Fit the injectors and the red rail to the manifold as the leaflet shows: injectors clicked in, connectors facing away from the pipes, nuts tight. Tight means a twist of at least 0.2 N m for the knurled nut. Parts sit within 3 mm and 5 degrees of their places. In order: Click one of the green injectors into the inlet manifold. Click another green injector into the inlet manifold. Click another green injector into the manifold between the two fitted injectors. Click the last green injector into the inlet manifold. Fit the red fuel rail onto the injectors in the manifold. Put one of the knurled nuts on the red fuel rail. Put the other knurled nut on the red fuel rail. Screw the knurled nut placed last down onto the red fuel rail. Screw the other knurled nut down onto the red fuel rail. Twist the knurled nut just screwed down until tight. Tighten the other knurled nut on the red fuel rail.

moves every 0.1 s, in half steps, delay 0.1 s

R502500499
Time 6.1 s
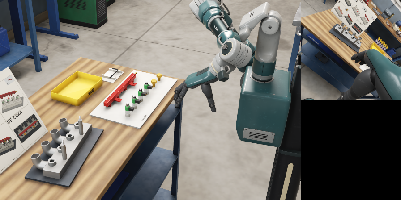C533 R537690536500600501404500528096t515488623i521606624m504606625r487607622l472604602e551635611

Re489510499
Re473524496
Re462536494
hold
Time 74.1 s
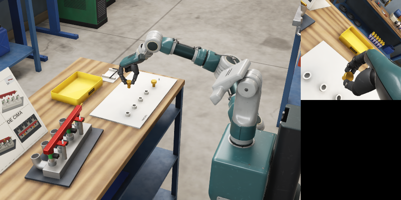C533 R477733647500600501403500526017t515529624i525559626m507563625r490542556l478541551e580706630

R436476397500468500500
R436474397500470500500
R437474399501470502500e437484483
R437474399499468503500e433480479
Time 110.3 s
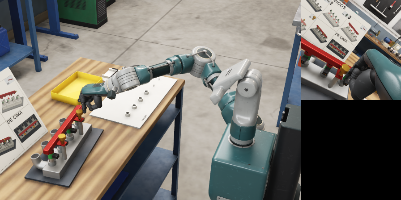C533 R441728584466594501409467526000t521544581i518546624m506544574r490540566l478539560e551694620

R498500490
R498500481i499504501
R496502473i499505502
R490502469i499507503
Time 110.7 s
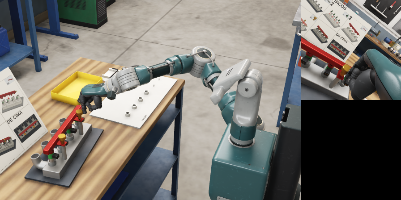C533 R441728583466594500409467526000t521544581i518543623m506544574r490540566l478539560e551694620

R488500475500500500500
R491500485
Ri499507502e498494496
hold
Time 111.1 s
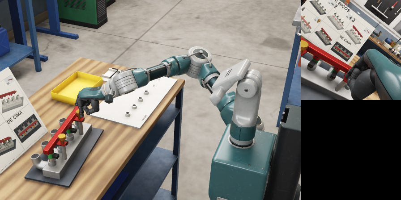C533 R439729578466594500409467526000t521544581i518545624m506544574r490540566l478539560e547694618

R500498500i498507502
R498498501i498507502
R489498496i498508502
R478498495
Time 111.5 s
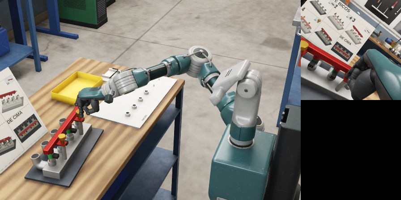C533 R439729578466594500409467526000t521544581i518545624m506544574r490540566l478539560e548693618

R469498495
R471498500i498509502
R488498512
R506496526i500501500
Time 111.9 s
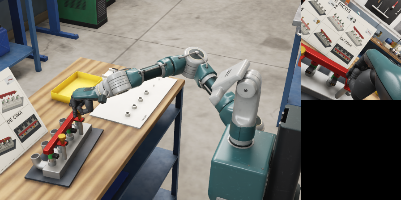C533 R433729578466594500409467526000t521544581i517550625m506544574r490540566l478539560e543693616

R521498535i500498500
R531500538
R542498533i500495499
R543498516i501492498e534500515
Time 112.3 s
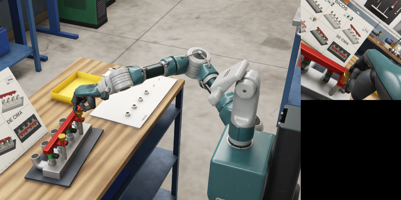C533 R436729585466594500409467526000t521544581i516558627m506544574r490540566l478539560e548694619

R522498485i501492498
R498500468i501496499
R479502459i500499500
R470502455
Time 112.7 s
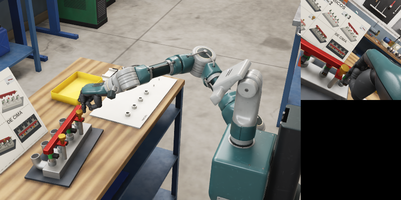C533 R440728584466594501410467527000t521544581i518541622m506544574r490540566l478539560e550693620

R460502457i499505502
R460500481i498510504
R480500509
R506496528
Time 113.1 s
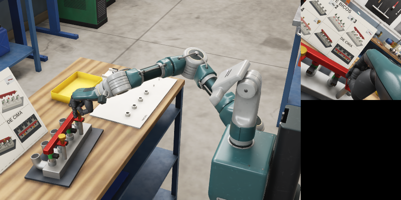C533 R432729577466594500409467526000t521544581i517547624m506544574r490540566l478539560e543693616

R523496536i500499500e530500517
R530498537i500498499
R540498530
R542498514i502489497
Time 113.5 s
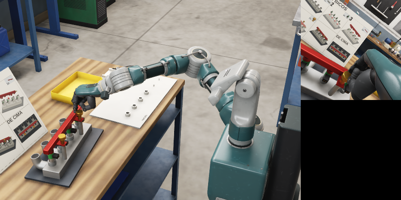C533 R437729586466594500409467526000t521544581i516555627m506544574r490540566l478539560e550694620

R524498485i502488496
R498500468i501496499
R479502459i500501500
R471500461
